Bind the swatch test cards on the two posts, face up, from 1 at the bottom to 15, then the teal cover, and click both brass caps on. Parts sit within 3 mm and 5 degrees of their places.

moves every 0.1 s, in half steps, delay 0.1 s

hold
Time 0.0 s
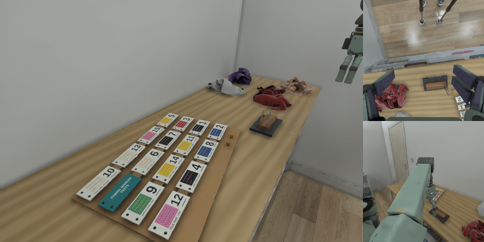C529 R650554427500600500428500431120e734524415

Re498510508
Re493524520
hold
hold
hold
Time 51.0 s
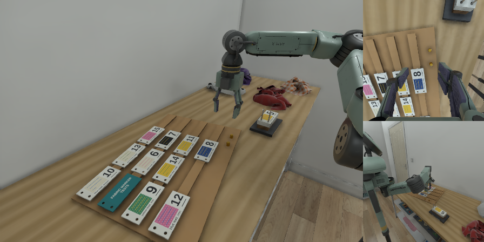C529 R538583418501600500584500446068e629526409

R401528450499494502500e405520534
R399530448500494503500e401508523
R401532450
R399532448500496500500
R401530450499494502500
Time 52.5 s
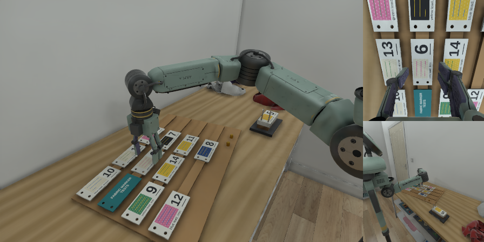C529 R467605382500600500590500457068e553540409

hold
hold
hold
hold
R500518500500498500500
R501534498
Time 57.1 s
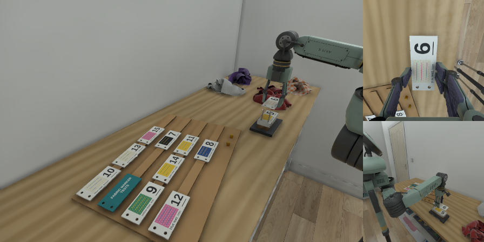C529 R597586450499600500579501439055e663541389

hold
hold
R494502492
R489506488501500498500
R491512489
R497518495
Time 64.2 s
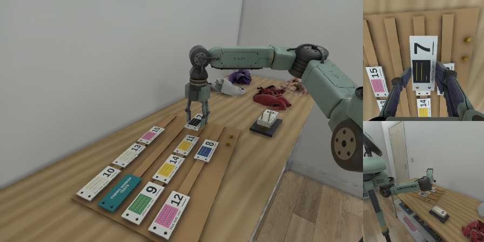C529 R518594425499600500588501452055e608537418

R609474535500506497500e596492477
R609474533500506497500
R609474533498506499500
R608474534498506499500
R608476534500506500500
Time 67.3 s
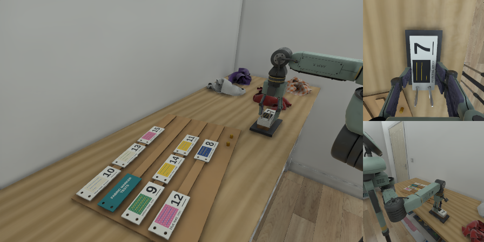C529 R596601448501600500579500439063e664547390

hold
hold
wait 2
R500476500
R498448499
R495420496
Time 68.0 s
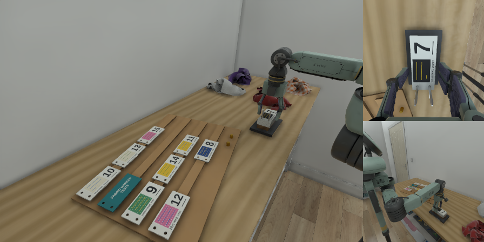C529 R596597448501600500579500439068e663544390

R483410489e487462502
R458424472499496502500
R433452456499494502500
R416488444500492500500
R410512439500492500500
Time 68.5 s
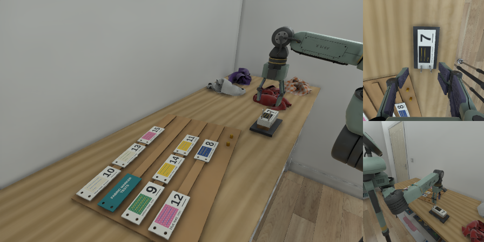C529 R586580442500600500581500441068e658536392

R410524439500492500500
R412528440499492502500
R412528440499494502500
R413530442499494502500
R414530440499492502500e442504543
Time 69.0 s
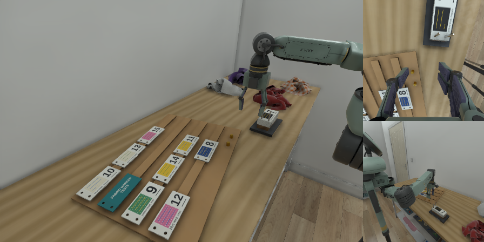C529 R563587426501600501584500446068e648535401

R412532440499492502500e435506545
R412534440500492500500e428504544
R413538442500492500500
R416538441499492502500
R416538441499494502500
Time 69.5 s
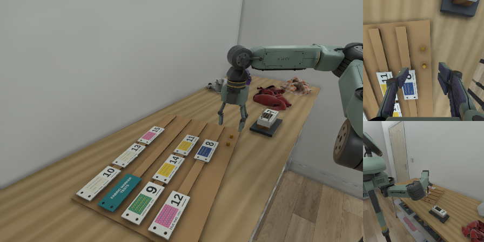C529 R543595412501600500588499452068e633535410

R416538444500494503500
R422536449500494503500
R440528459499494502500
R457520471
R478510486
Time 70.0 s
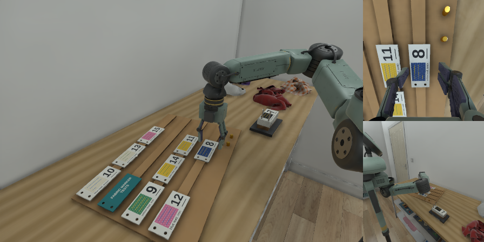C529 R523604399500600500590500457068e611536418

hold
hold
hold
R500518500500498500500
R500534500e495522506
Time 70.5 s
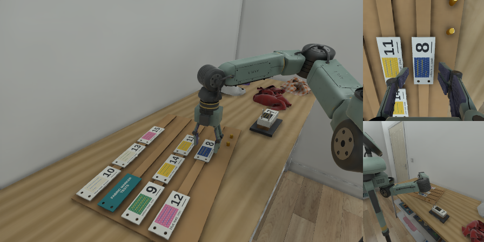C529 R520605397500600500590500457068e608537418

R500532500
R500520500500500500481
R500508500
R501504498
hold
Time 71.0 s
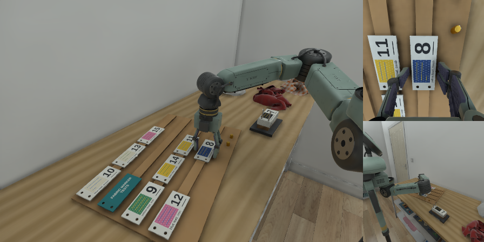C529 R520611397500600500591500458059e607540419

hold
hold
R500500500500500500491
hold
hold
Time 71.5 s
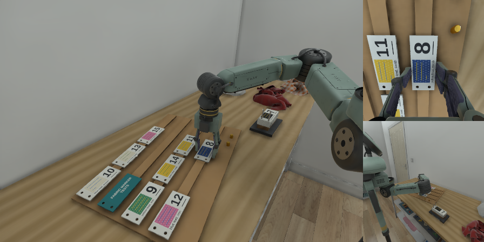C529 R520611397500600500591500458055e607540419

R503476503
R509450508
R532434524500504500500
R558436539500506500500
R578444553500506500500
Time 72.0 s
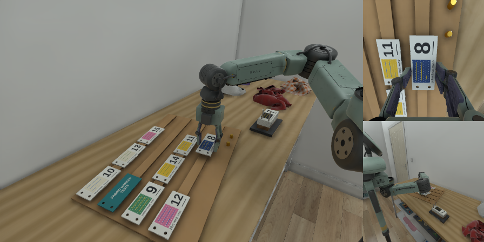C529 R523603399500600500590500457055e611536418

R587450558500506500500e595494468
R587454561500508500500e590500466
R586456560498508499500
R587458561500508497500
R590460561501508498500
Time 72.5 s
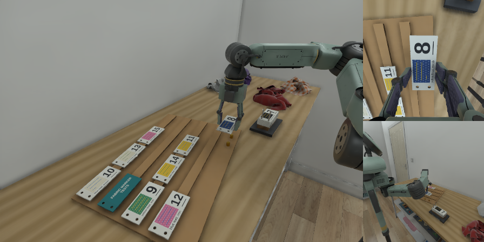C529 R546589415499600500587500451055e639534407

R589464563501506498500
R591470562501506498500
R590480564500508500500e552512463
R593490564500508500500e547518467
R594498565500508497500e543518468
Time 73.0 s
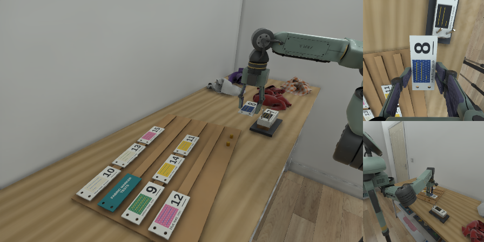C529 R570581431499600500584501445055e654536397

R593506564501508498500
R590516564501508498500
R587522561501508498500
R569520548501506498500
R546514532501504498500e512498486
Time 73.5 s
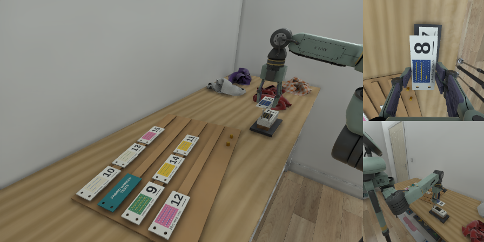C529 R593584447500600500580500440055e662541390

R523508517e505490491
Re501492496
hold
hold
hold
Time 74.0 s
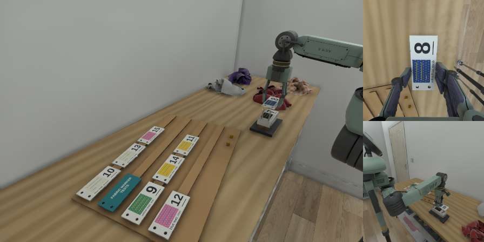C529 R597585450500600500579500439055e662539389

hold
R494504492
R490508487
R491512489
R495518496
R500530500
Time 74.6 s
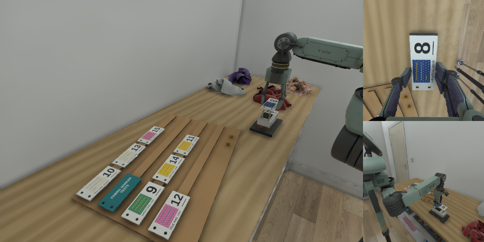C529 R596588448500600500579500439055e663540389

R500542500
R500548500
R500548500
R500536500
R500518500500500500513
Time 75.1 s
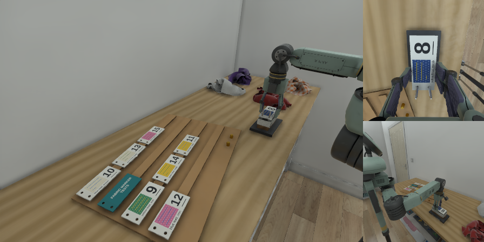C529 R596599448500600500579500439055e664545389

R500506500
hold
hold
hold
hold
R500474500
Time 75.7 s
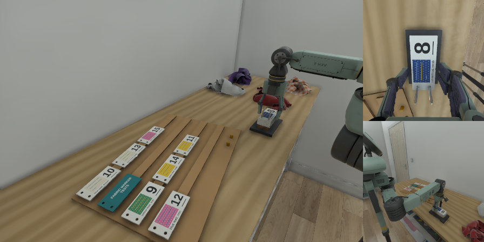C529 R596600448500600500579500439068e664546390

R498446499
R492416494
R483406486
R461414469500498500500
R439440448500496500500
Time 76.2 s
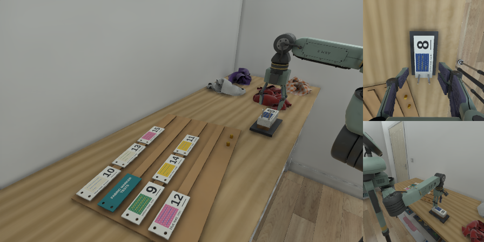C529 R593582446500600500579500439068e661536389

R421468432
R416490426498496499500
R412504425498496499500e469488527
R413506426499496502500
R413510426499496502500
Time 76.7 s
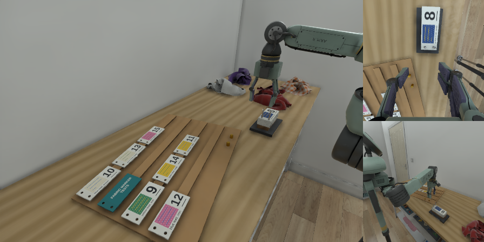C529 R573577429501600501581499442068e654530394

R415512424499494502500
R412514425
R413514426499496502500e438488539
R415518427499496502500e428516554
R413520426499494502500e422518554
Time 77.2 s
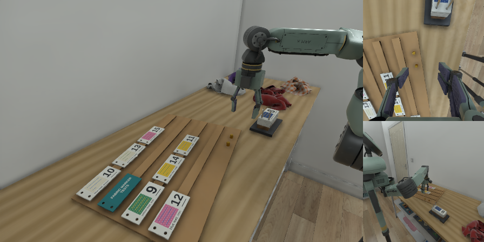C529 R551580410501600500583499445068e639527404

R413522426e414502545
R415522427500496500500e409490536
R418524427499496502500e397518541
R416526429499496502500e394524538
R415528427499496502500e390512527
